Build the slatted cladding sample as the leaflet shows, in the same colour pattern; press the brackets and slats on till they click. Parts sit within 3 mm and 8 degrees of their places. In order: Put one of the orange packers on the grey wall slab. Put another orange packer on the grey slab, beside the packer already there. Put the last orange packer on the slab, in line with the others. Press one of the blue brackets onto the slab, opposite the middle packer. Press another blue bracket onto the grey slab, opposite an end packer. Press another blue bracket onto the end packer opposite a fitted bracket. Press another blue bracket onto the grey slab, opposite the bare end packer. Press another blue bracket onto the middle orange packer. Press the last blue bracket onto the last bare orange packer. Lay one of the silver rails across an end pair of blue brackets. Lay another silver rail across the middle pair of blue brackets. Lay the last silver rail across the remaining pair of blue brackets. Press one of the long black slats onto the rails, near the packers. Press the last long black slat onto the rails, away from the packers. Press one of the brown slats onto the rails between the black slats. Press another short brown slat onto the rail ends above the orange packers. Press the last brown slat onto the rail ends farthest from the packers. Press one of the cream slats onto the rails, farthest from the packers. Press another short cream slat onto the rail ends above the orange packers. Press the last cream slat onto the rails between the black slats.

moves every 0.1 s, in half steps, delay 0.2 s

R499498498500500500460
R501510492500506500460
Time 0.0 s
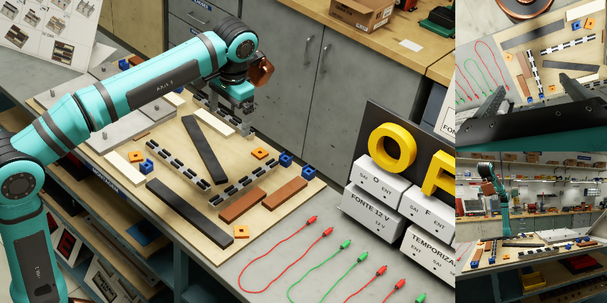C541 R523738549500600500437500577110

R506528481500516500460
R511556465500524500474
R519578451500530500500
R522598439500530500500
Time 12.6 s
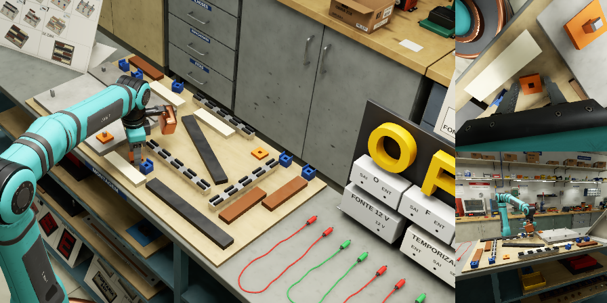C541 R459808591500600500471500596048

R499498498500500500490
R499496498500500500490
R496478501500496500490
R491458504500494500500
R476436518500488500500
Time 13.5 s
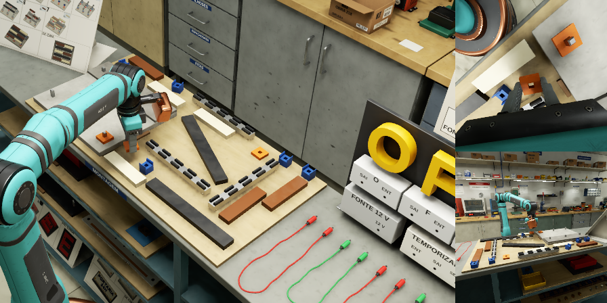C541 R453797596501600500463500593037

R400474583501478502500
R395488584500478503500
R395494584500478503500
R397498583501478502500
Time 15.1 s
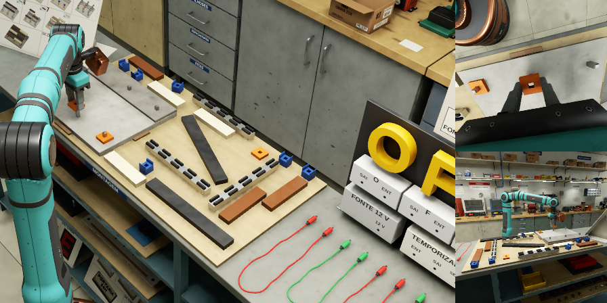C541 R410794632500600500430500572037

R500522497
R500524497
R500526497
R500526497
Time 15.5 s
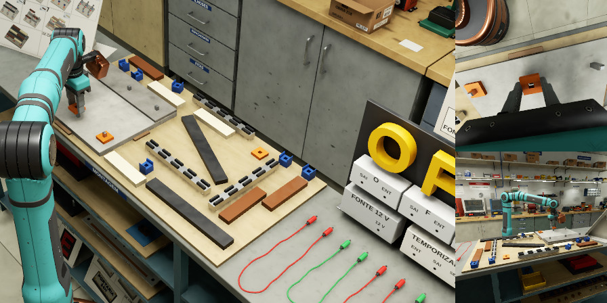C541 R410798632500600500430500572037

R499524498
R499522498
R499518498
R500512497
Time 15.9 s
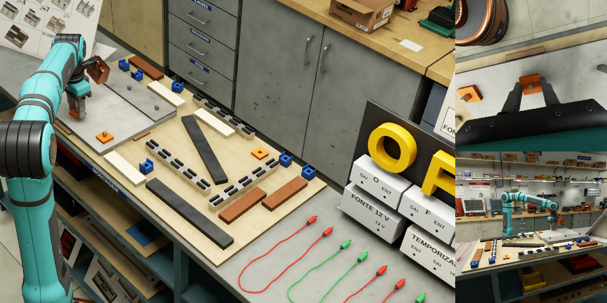C541 R410802632500600500430500572037

hold
hold
R500500497500502500510
R500500497500502500509
hold
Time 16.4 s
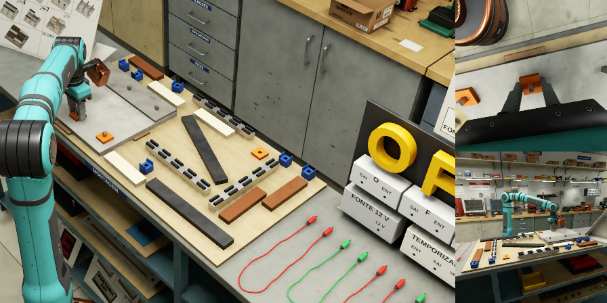C541 R410804632500600500430500572037

hold
R499494498
R499476498
R503456498
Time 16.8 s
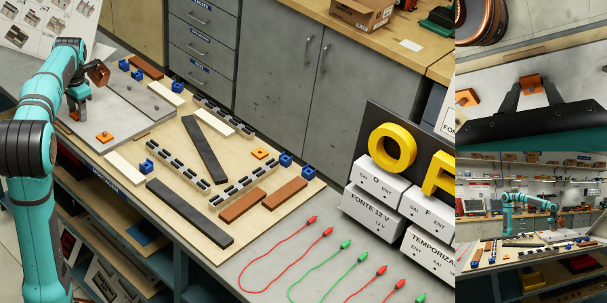C541 R410804632500600500431500572046

R524440492
R551438485
R585454477
R612474470500500500506
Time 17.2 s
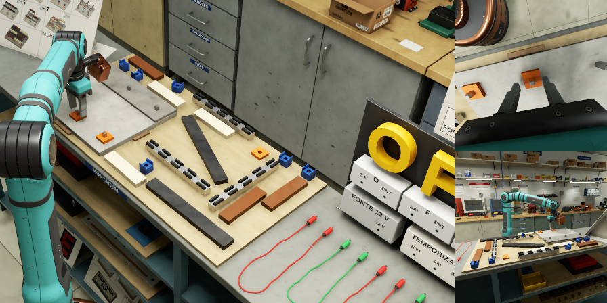C541 R413796632500600500431500572046

R627490467
R633496465
R634498466
R636498465
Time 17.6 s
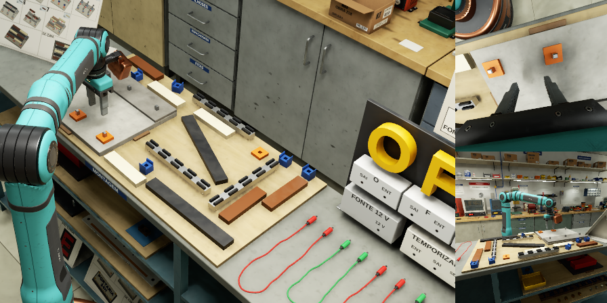C541 R433793627499600500431499572052

R634498466
R636496465
R636496465
R636498465
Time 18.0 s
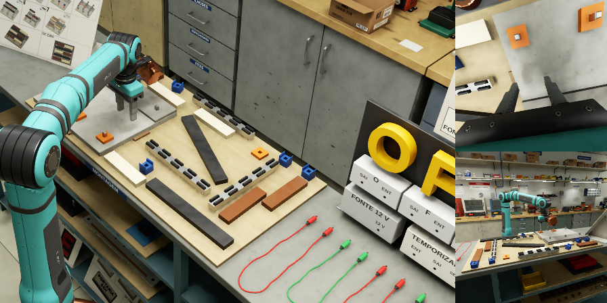C541 R455793622499600500431499572052

R634498466
R634498466
R636498465
R636498465499502498500
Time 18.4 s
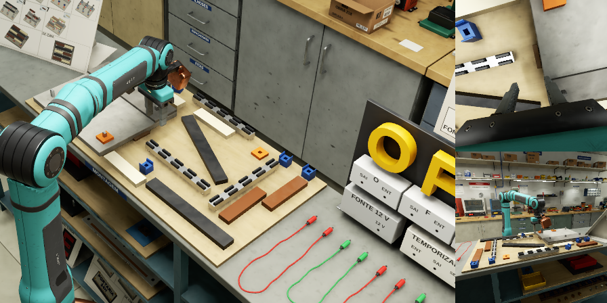C541 R478793617499600500431499572052

R636498465
R634498466
R634498466
R636498465
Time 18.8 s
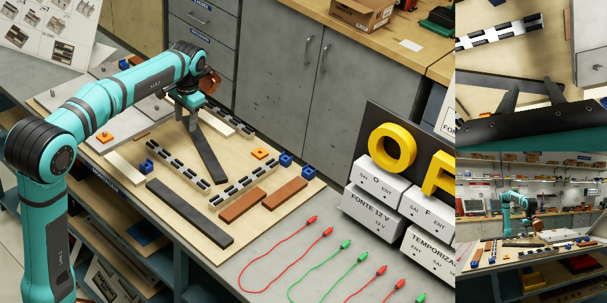C541 R500793611499600500432499573052

R636498465
R636498465
R634498466
R632498468
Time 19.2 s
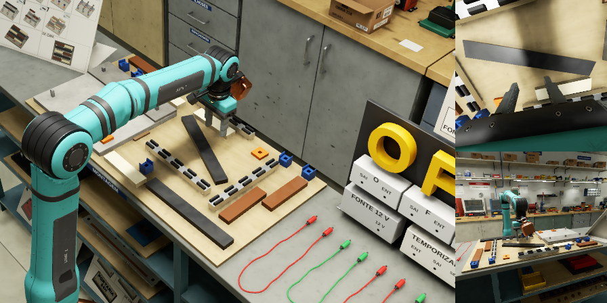C541 R522793606499600500432499573052

R622504470
R609508472
R581516478
R554524485
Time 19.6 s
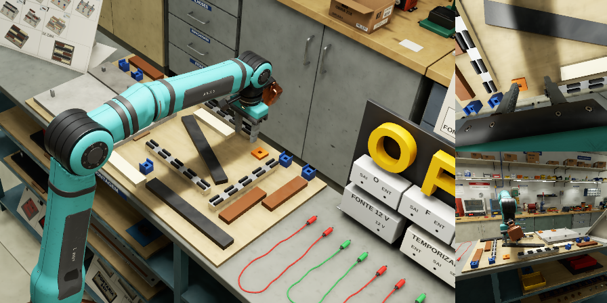C541 R543794601499600500432499573052

R527520493
hold
hold
hold
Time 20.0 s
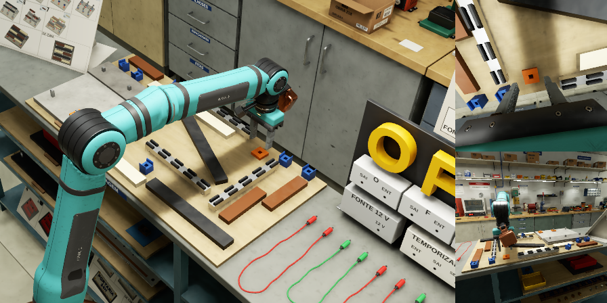C541 R551797600499600500432500573052

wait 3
R497498500
hold
hold
R497512500502504499500
R497528500
R497544500
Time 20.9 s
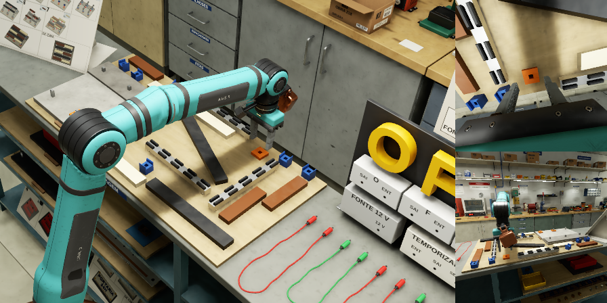C541 R551798600500600500432500573052

R499548498
R499544498
R499534498
R499520498
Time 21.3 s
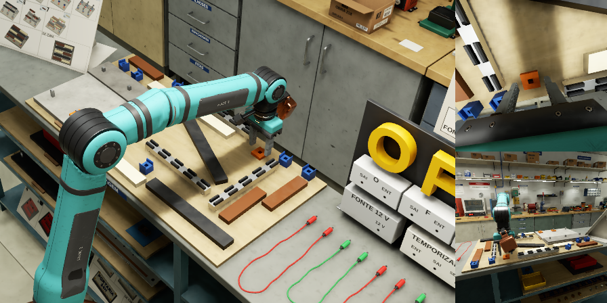C541 R550806600500600500433500574052

hold
hold
R497498500500500500460
R497498500500500500460
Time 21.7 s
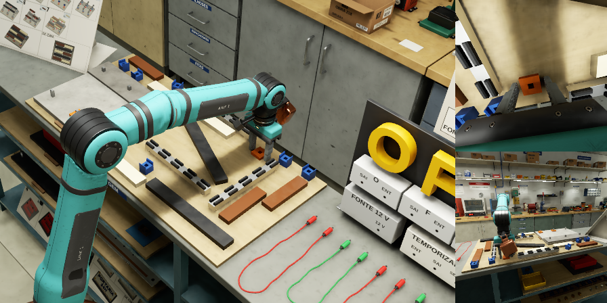C541 R550809600500600500433500574052

R498498501500500500460
R500498500500500500490
R499494498500500500490
R494476499500500500490
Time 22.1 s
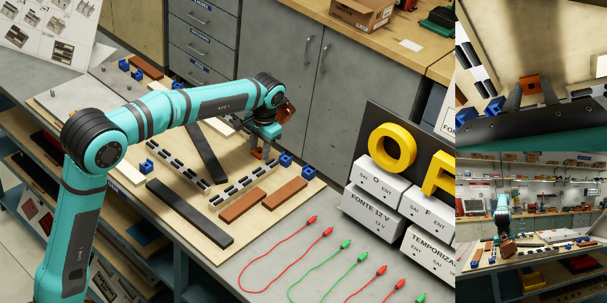C541 R550809600500600500433500574037

R487454502
R465432510
R441424518
R412430529
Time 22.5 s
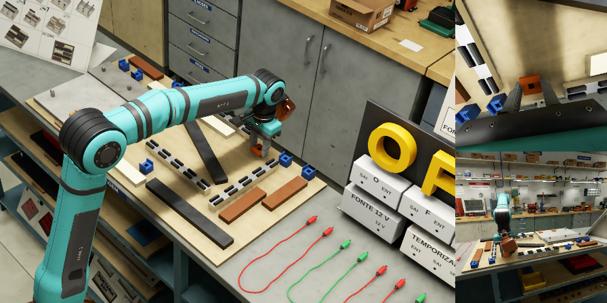C541 R549803600500600500433500574037

R391442538
R375462542
R370476546
R367488545
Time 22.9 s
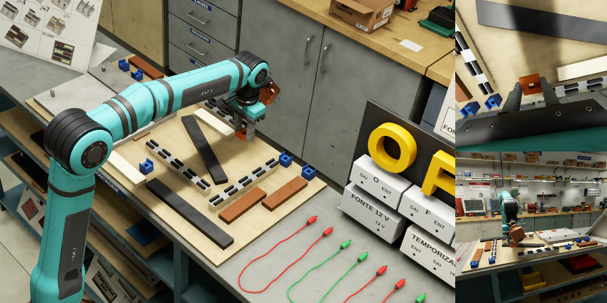C541 R532793606501600500433500574037

R367494545
R364498545501498502500
R364498545
R365498546
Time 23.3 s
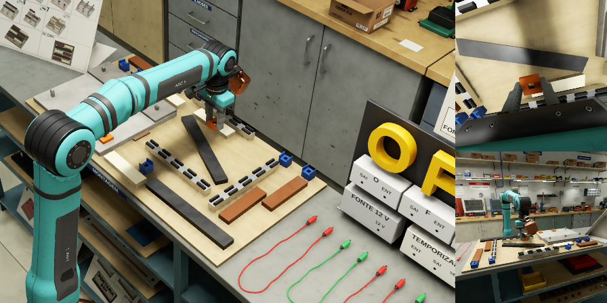C541 R510792614501600500433501574037

R365498546
R367498545
R366498544
R366498544
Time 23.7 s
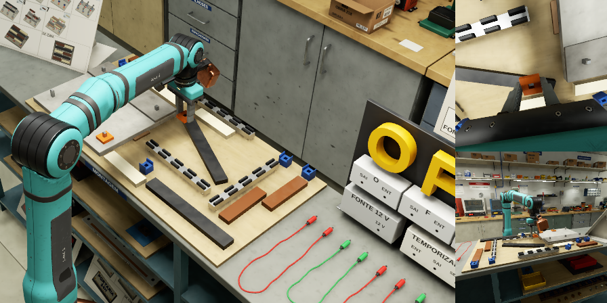C541 R488792622501600500432500574037

R365500546
R365498546501498502500
R365498546
R366498544
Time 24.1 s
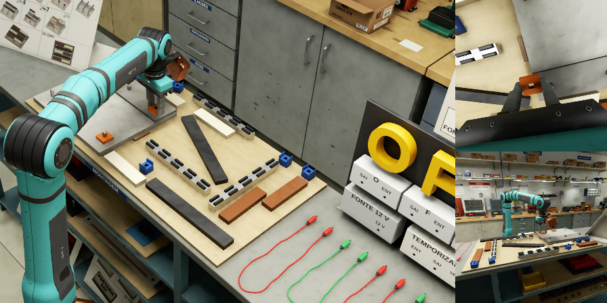C541 R466792630501600500432501574037

R366498544
R367498545
R365498546
R365498546498498501500
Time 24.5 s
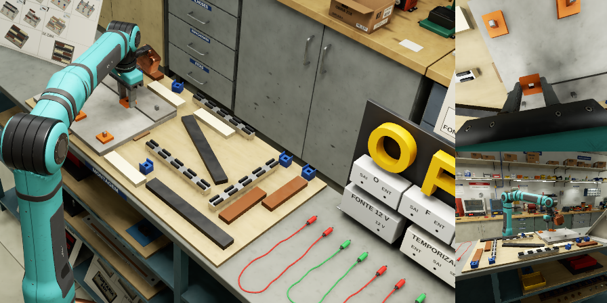C541 R443792637501600500432500573037

R365498546
R367498545
R367500545
R367500545
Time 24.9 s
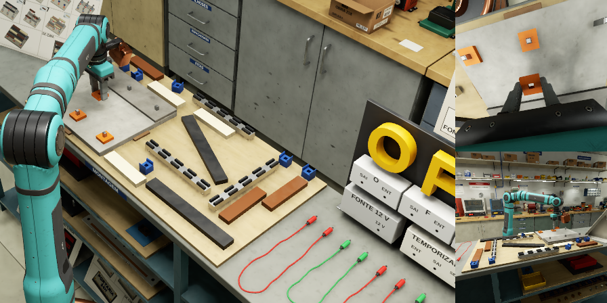C541 R421792645501600499431501572037

R367500545
R375502542
R388502537
R410504529501498502500
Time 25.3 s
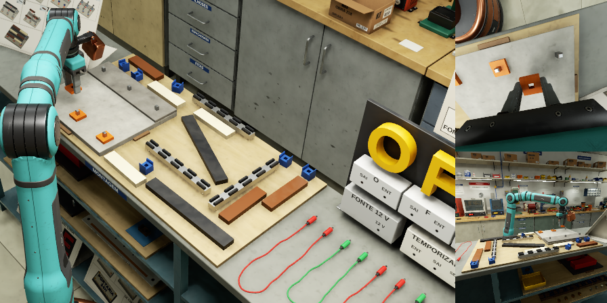C541 R399792653501600499431501572037

R434506521
R461504511
hold
R494498499
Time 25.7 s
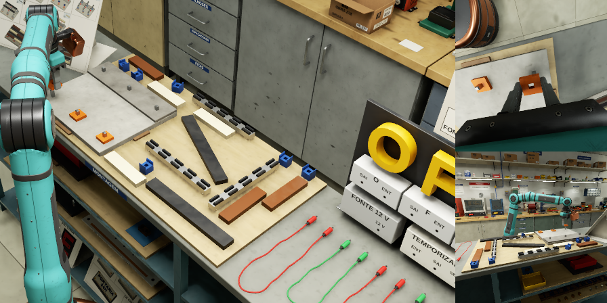C541 R386793657501600500430501572037

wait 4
R502496496
hold
hold
hold
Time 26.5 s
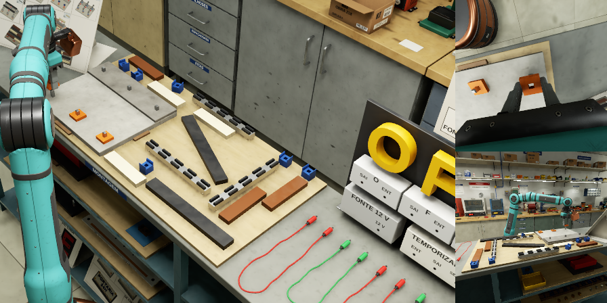C541 R386794657500600500430500572037

hold
R498506497
R498514497
R498520497
R498520497
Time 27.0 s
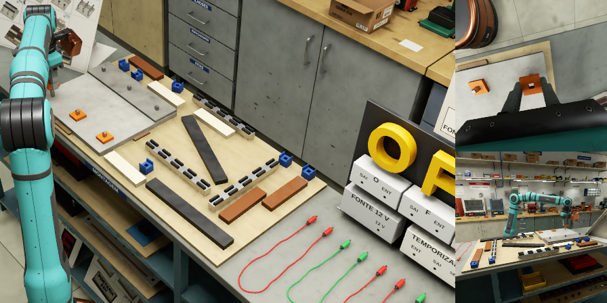C541 R386795657500600500430500572037

R500522497501502502500
R500526497
R500526497
R499524498
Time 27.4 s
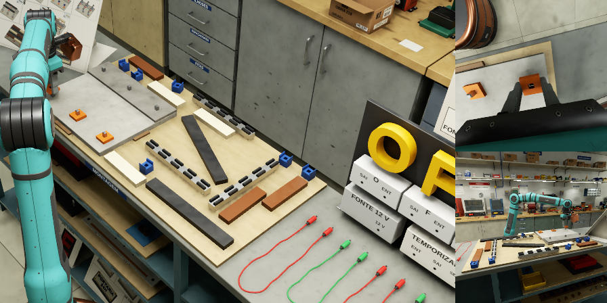C541 R386799657500600500431500572037

R499520498
R500518497
R500512497
R500506497
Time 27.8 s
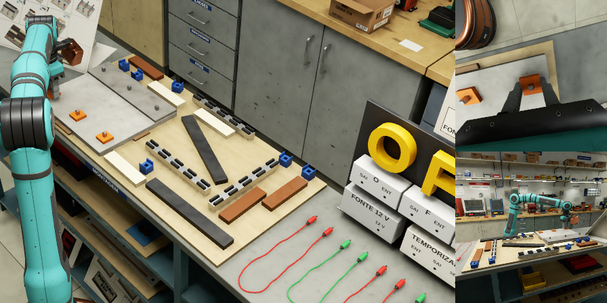C541 R386803657500600500431500572037

hold
hold
R500498497500500500510
R500498497500500500509
hold
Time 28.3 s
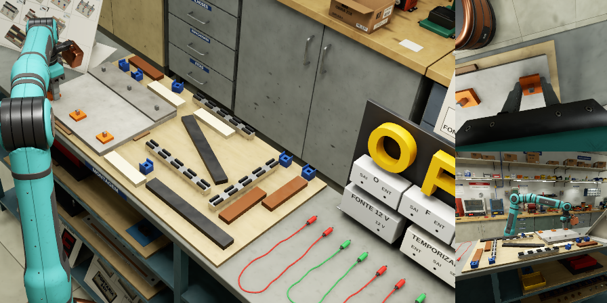C541 R386804657500600500431500572037

hold
R503488500
R510470507
R527458523500504500500
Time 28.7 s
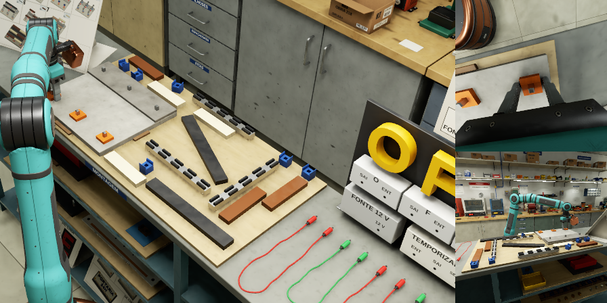C541 R386804657500600500431500572046

R547454545500506500500
R570460565500508500500
R586470581500508500500
R597480588500510500500
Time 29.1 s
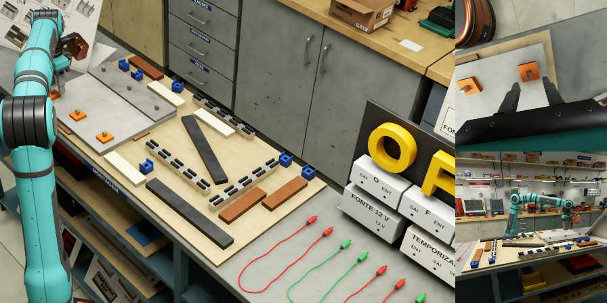C541 R392797664500600500433500574046

R599488591502510499500
R600492593500510497500
R599494591500508497500
R600498593500508500500
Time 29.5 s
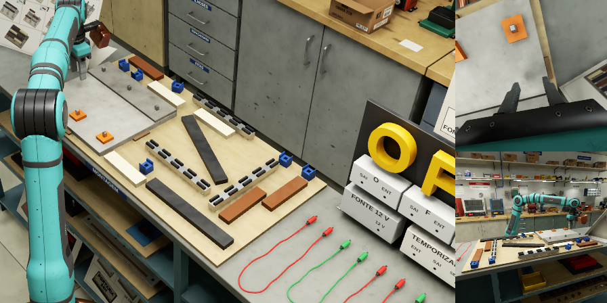C541 R409795679500600500437500578046

R600500593500508500500
R597500588502510499500
R589500581502510499500
R573502566502510499500
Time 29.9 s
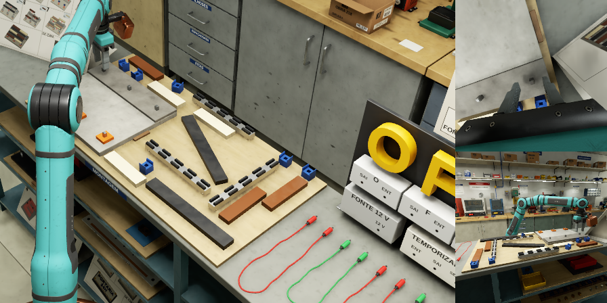C541 R425795695500600499441500581046

R558504552502508499500
R538506534500506500500
R522502516500504500500
hold
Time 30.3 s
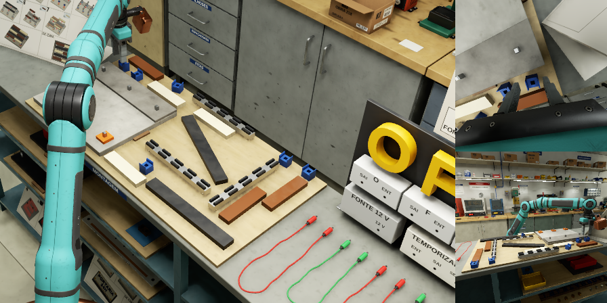C541 R436796705500600500445500584046

R502496499
hold
R499496498
hold
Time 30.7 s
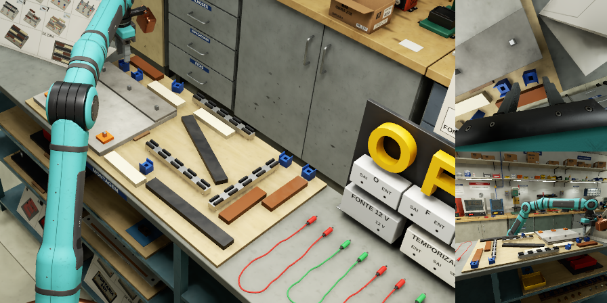C541 R437797706500600500446500584046

hold
hold
R498494497
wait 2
R500520497502498499500
R502542496502496499500
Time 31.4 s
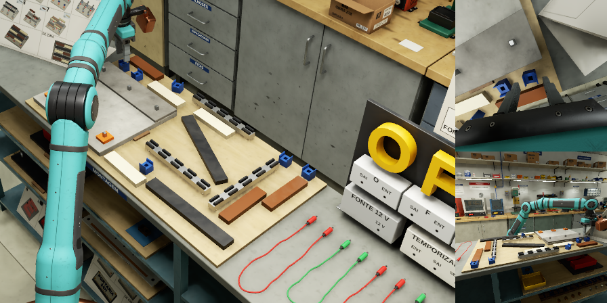C541 R437796706500600500446500584046

R501556494
R501550494
R499530496
R500514497
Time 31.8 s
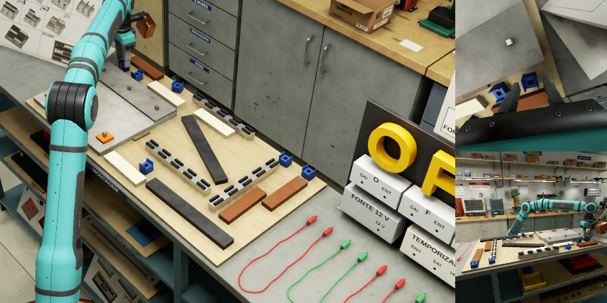C541 R437804706500600500445500583046

hold
R500498497500500500460
R499496498500500500460
R499496498500500500460
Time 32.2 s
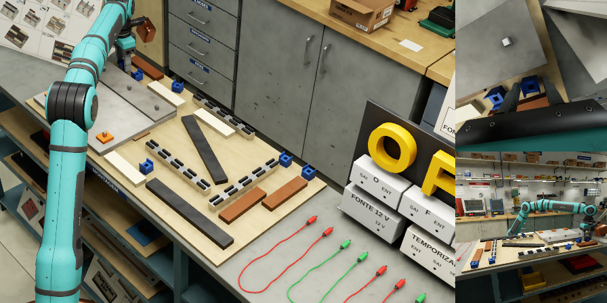C541 R437806706500600500445500583045

R499496498500500500490
R499492496500500500490
R501476494500498500490
R502454489500496500500
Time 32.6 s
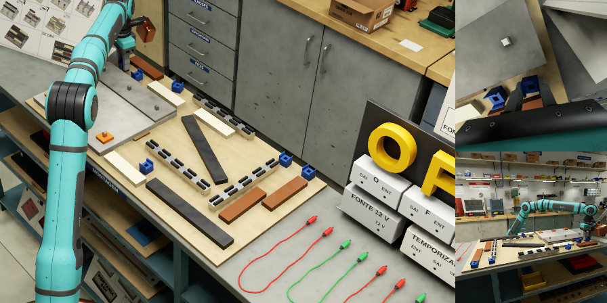C541 R437806706500600500445500583030

R505430476500492500500
R510416456500492500500
R516422424500490500500
R522440397500490500500
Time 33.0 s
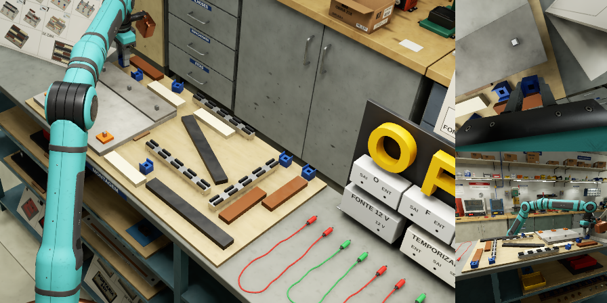C541 R438797703500600500442500581030

R526462377500488500500
R529480370500488500500
R527494378500488500500
R523500389500490500500
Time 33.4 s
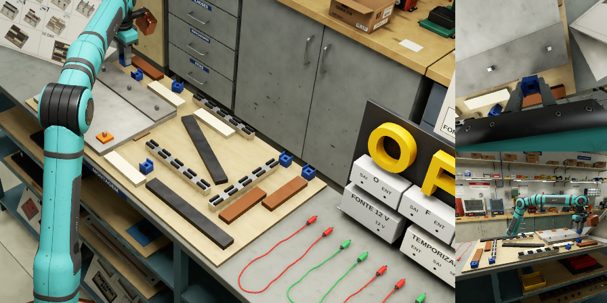C541 R442790685500600500437500577030

R519504411500490500500
R515506432500490500500
R508504460
R503502480
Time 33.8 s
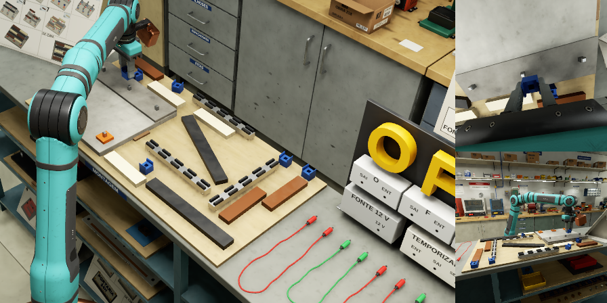C541 R446791669500600500432500573030

hold
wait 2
R499504496
R499514496
R499520496
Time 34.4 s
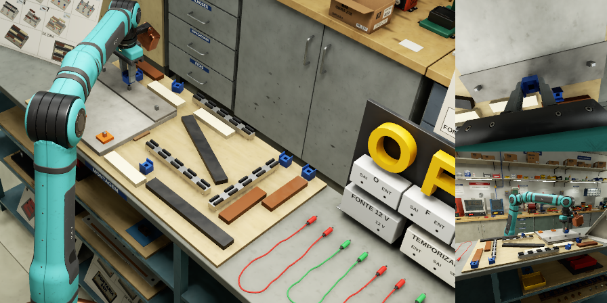C541 R446791667500600500431500572030

R500520497
R500522497
R500524497
R500530497
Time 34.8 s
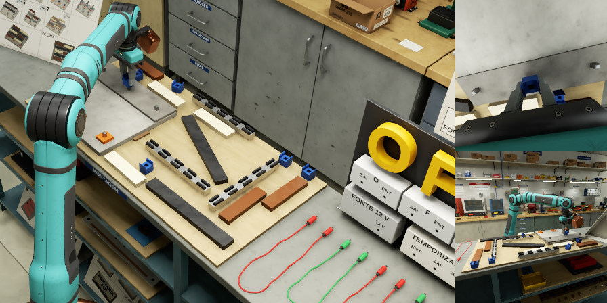C541 R446795667500600500431500572030

R499530498
R499526498
R499520498
R499520498
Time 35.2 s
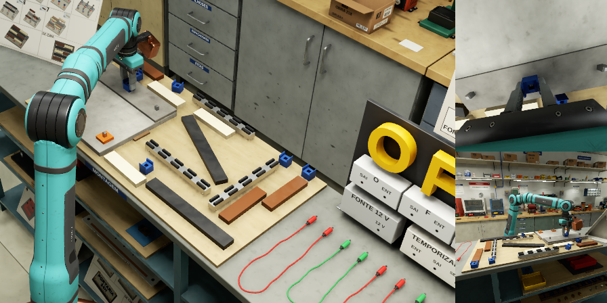C541 R446799667500600500431500572030

R499518498
R499504498
R499492498
R499488498
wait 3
R499488498500500500510
R499488498500500500509
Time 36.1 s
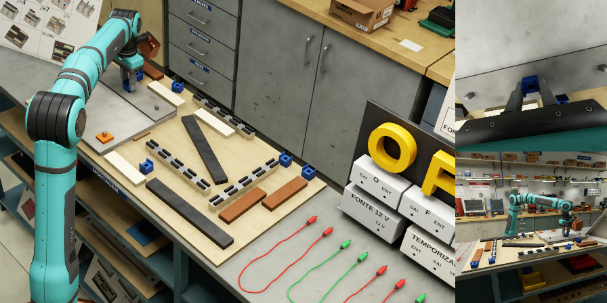C541 R446799667500600500431500572030

hold
hold
R500488497
R499468496
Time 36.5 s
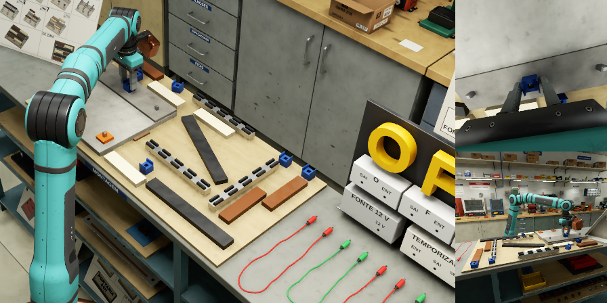C541 R446798667500600500431500572039

R506442498500498500500
R518422501500492500500
R544424510500486500500
R579444519500480500500
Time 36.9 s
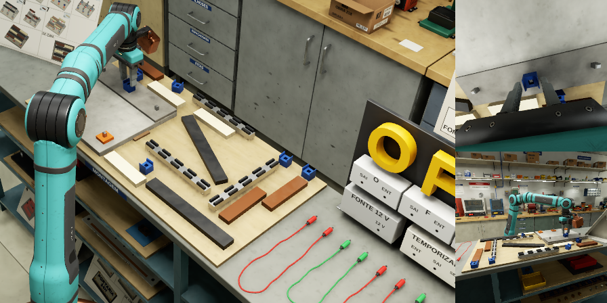C541 R447791667500600500430500571039

R607468528500478500500
R622488532500476500500
R628498533500476500506
R627504531500476500500
